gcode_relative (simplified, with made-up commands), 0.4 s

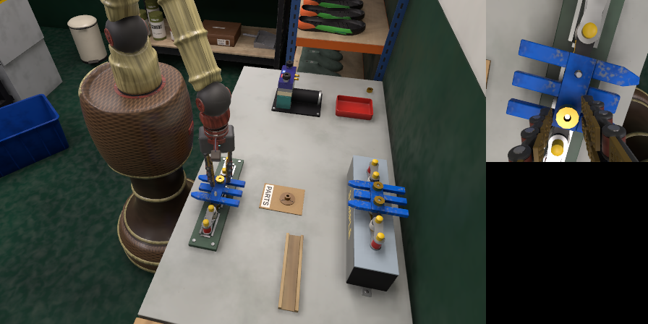R 389 -326 881, 0 0 -100, -97 -23 0, 34. Base. Camera 562 -970 1623, -11 69 -72, 99 16 0

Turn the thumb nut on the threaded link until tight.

G91 G1 X-0.4 Y0.0 Z-0.5 A-0.4 B0.0 C1.1 S0.2
